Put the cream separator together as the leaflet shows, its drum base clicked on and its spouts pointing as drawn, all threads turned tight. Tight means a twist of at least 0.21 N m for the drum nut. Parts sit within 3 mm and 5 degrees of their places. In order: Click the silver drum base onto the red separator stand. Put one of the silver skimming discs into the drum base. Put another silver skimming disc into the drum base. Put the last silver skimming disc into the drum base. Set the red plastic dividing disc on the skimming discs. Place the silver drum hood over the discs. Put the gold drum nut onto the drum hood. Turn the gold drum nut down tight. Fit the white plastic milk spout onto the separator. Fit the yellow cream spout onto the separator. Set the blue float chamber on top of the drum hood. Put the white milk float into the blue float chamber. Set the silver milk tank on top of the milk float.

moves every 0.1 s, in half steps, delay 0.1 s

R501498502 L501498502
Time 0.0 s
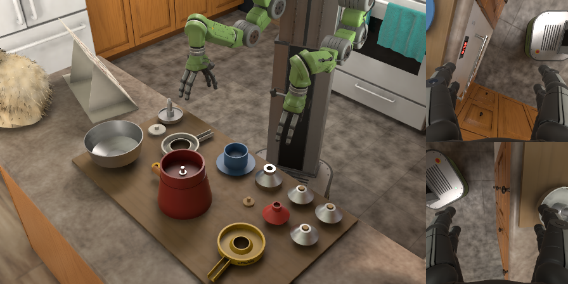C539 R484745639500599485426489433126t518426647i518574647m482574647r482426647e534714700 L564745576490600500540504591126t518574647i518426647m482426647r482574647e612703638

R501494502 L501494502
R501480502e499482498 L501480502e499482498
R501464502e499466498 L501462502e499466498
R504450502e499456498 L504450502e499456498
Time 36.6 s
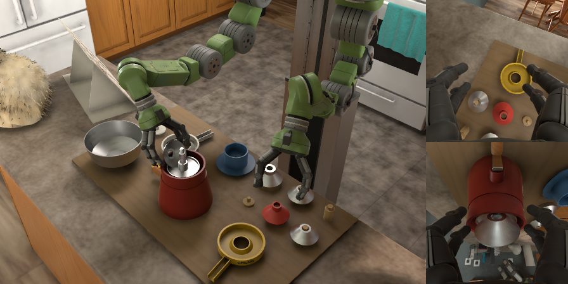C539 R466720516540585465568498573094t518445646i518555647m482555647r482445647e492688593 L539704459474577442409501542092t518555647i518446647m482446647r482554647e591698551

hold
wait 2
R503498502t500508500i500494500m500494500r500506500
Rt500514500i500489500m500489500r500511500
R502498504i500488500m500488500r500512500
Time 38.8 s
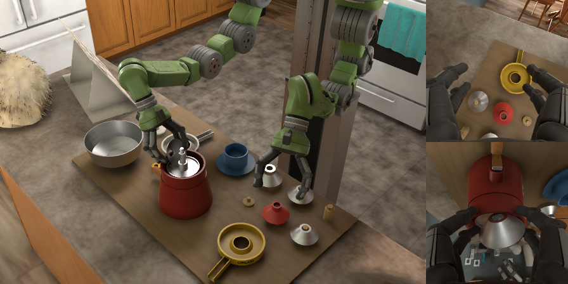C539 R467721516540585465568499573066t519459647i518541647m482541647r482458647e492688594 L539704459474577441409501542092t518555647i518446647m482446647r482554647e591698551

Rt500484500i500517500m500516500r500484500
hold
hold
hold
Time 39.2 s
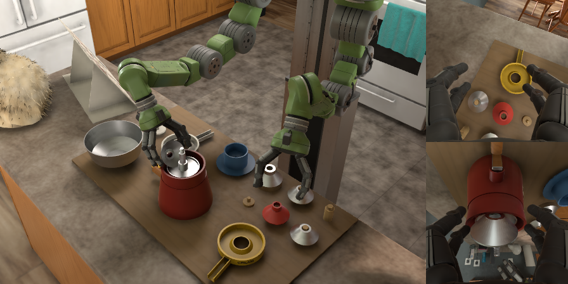C539 R467721516540585465568499573100t519442647i518558647m482558647r482443647e492688594 L539704459474577441409501542092t518555647i518446647m482446647r482554647e591698551

hold
hold
hold
hold
R498498503497504498500t500502500
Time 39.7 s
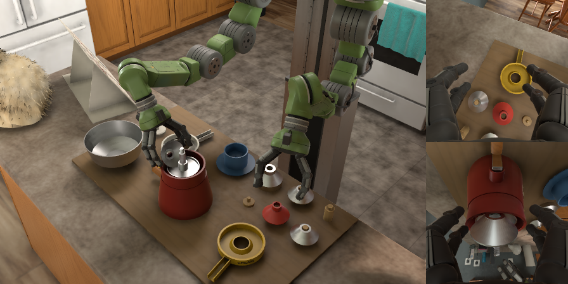C539 R467721516540585465568499573103t519440647i518560647m482559647r482441647e492688594 L539704459474577441409501542092t518555647i518446647m482446647r482554647e591698551

R497498505493510496500t500506501i500494501m500495501r500505501
R495500504492512498500t500503500i500498500m500499500r500501500e500532512 Le499498497
R498500503494510499500i500498500m500498500r500502500
R500500504498506499500t500502500i500497500m500497500r500503500
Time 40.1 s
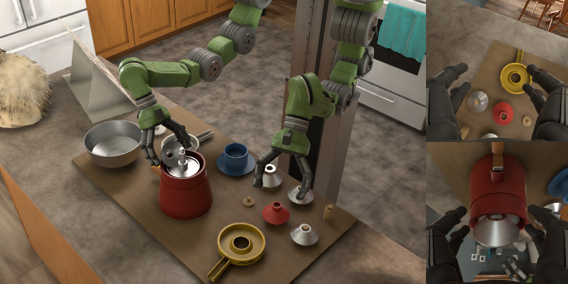C539 R466721516538582458574500568097t519444647i518557647m482557647r482443647e492693596 L539704460474577442409501542092t518555647i518446647m482446647r482554647e591698551

Rr500504500
Rt500499500i500499500m500500499r500500499
Ri500501499
R502498501
Rm500501500r500499500
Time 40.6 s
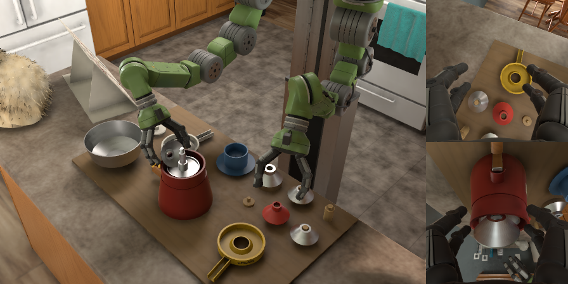C539 R466721516538582457574500567096t519444647i518556647m482556646r482444646e492693596 L539704459474577442409501542092t518555647i518446647m482446647r482554647e591698551

R500498500i500501500
Rt500504499i500496500m500497500r500503500
Rt500509499i500494500m500491500r500509500
Rt500511500m500489500r500511500
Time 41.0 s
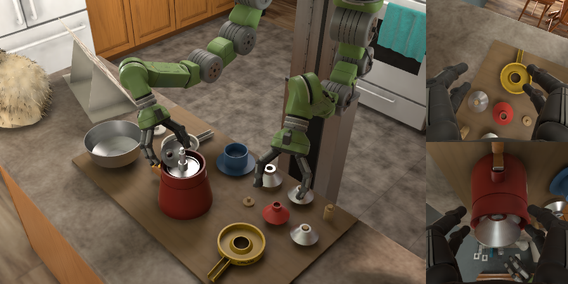C539 R465721516538582457574500567093t519446647i518555646m482555647r482445646e492693596 L539704459474577441409501542092t518555647i518446647m482446647r482554647e591698551

Ri500494500m500495500r500505500
Rt500499500i500494500m500495500r500504500
Rt500497500
Rt500499500
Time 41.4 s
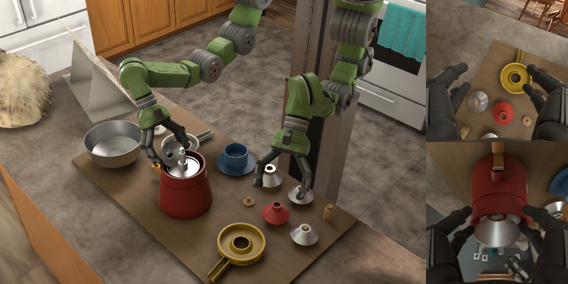C539 R465721516538582457574500567079t518453647i518547646m482547646r482453646e492693596 L539704459474577441409501542092t518555647i518446647m482446647r482554647e591698551

Rt500503500m500499500r500501500
Rt500502500i500495500m500495500r500506500
Rt500502500i500494500m500494500
Rt500502500i500493500m500492500r500508500
Rt500501500i500502500m500499500r500501500
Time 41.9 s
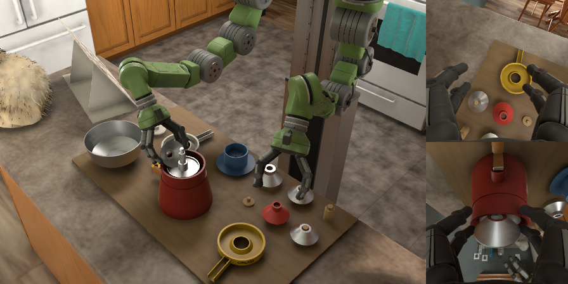C539 R465721516538582457574500567072t518454647i518542646m482546646r482454646e492693596 L539704459474577441409501542092t518555647i518446647m482446647r482554647e591698551

hold
Rm500499500
Ri500503500m500498500r500502500
hold
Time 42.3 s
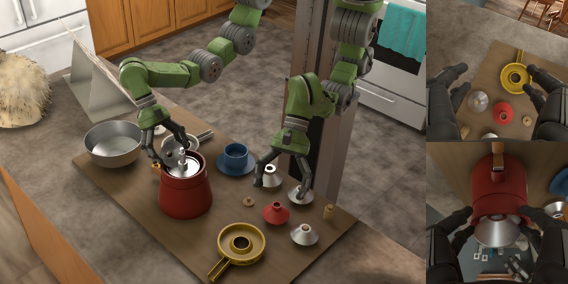C539 R465721516538582457574500567073t518455647i518544646m482547646r482453646e492693596 L539704459474577441409501542092t518555647i518446647m482446647r482554647e591698551

hold
R500496504m500497500r500503500
R500492504
R499488506
R498484508
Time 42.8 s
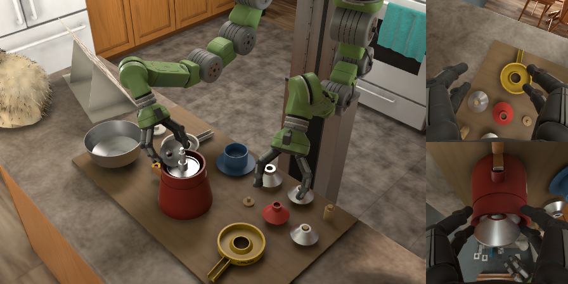C539 R465719516538582457574500567074t518455647i518545646m482546646r482453646e492693596 L539704459474577441409501542092t518555647i518446647m482446647r482554647e591698551

R496482507m500496500r500504500
R496484507
R498486508
R499490506
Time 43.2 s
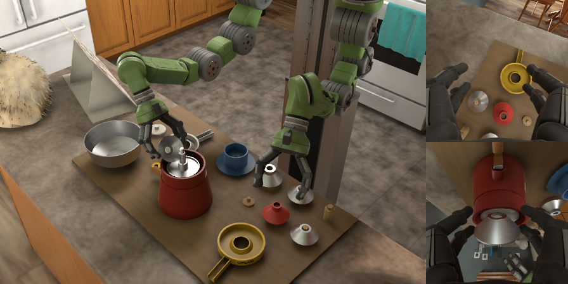C539 R464716517538582457574500567074t518455647i518545646m482546646r482454646e491691596 L539704459474577441409501542092t518555647i518446647m482446647r482554647e591698551

Rm500496500r500505500
R501496503m500495500
hold
hold
R502494501500498509500
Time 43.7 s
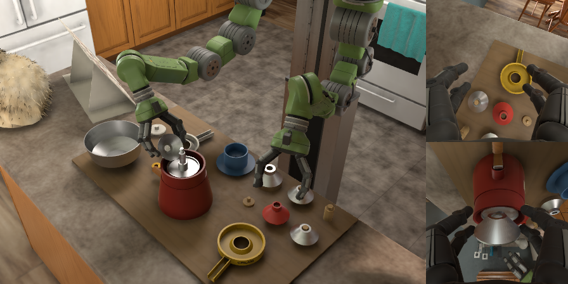C539 R464716517538582457574500567074t518455647i518545646m482546646r482454646e491691596 L539704459474577441409501542092t518555647i518446647m482446647r482554647e591698551

R502486501499494518500
R502480501500490525500m500494500
R503478499501490531500r500506501
R505480498500490532500
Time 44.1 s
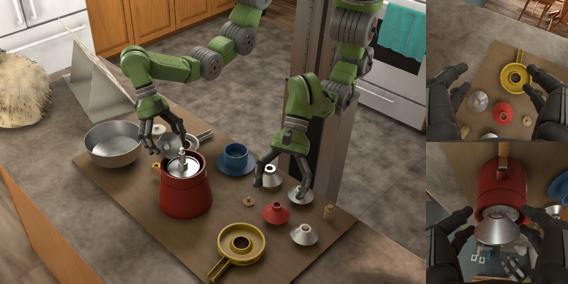C539 R463713517528587459570511571074t518455647i518545646m482546647r482454646e494690595 L539704459474577441409501542092t518555647i518446647m482446647r482554647e591698551

R505478498499488534500
R503480499501488535500r500506500
R503480499502488533500
R505482498500488532500
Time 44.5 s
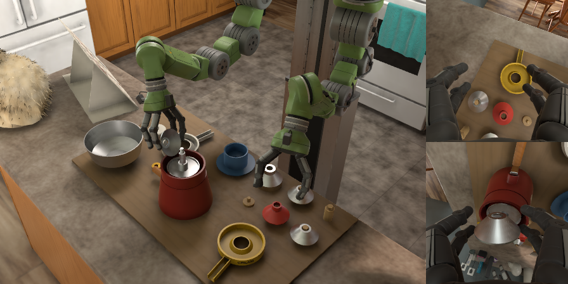C539 R464709516510591460560526575074t518455647i518545646m482546647r482454647e499690595 L539704459474577441409501542092t518555647i518446647m482446647r482554647e591698551

R505482498500490532500m500494500
R505482498500490532500r500506499
R507482499499488534500m500493500
R507486499501488535500
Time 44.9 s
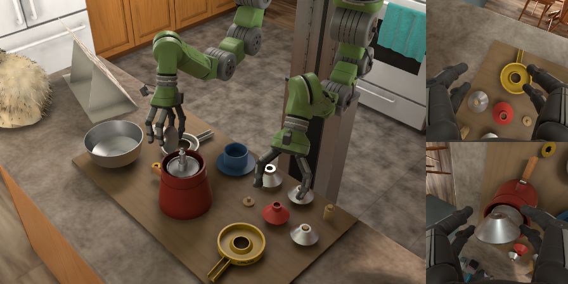C539 R464705516488591460543541580074t518455647i518545646m482546647r482454647e506692595 L539704459474577442409501542092t518555647i518446647m482446647r482554647e591698551

R507486499502488533500
R508488498500488532500r500507499
R508486498499490534500
R508488498499490534500
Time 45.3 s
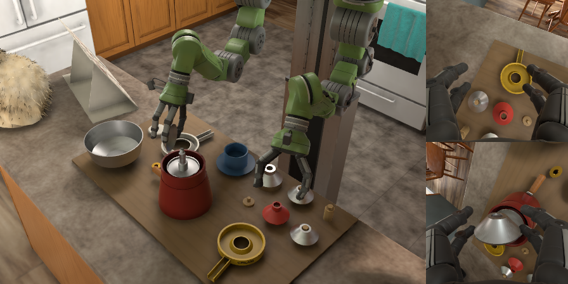C539 R465702515469586458524549584074t518455647i518545646m482546647r482454646e513695596 L539704459474577442409501542092t518555647i518446647m482446647r482554647e591698551

R508490498500488532500r500507500
R508492498500488532500m500492500
R510494499499490534500
R510494499499490534500
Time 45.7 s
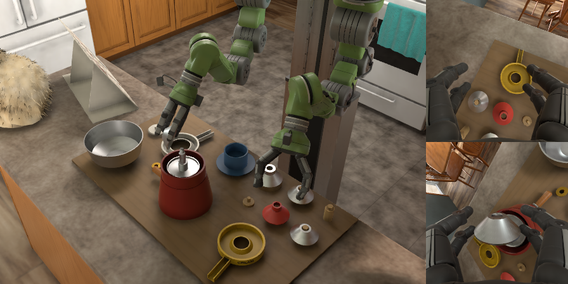C539 R466700514455577455506553585074t518455647i518545646m482546647r482454646e517699598 L539704459474577442409501542092t518555647i518446647m482446647r482554647e591698551

R510494499500488532500
R510494499502488533500
R510496499501488535500
R510498499499488534500
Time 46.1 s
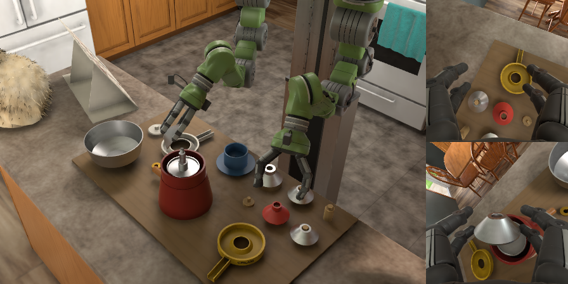C539 R468698513441564451485551585074t518455647i518545646m482546647r482454646e523705603 L539704459474577442409500542092t518555647i518446647m482446647r482554647e591698551

R510498499499490534500r500508501
R512500500499490534500
R513500498500488532500m500492500
R511500497500488532500
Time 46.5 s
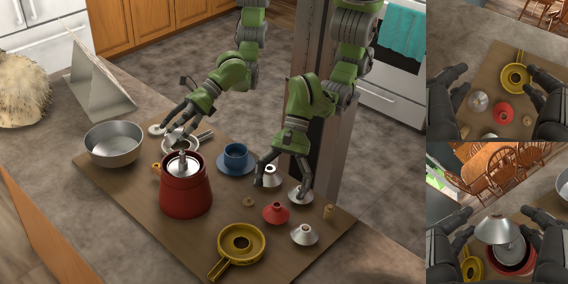C539 R470698511430545445463544582074t518455647i518545646m482546647r482454647e528712610 L539704459474577442409500542092t518555647i518446647m482446647r482554647e591698551

R510502499499488534500
R513504498499488534500
R513504498499488534500
R510506499497488533500m500491500r500508499
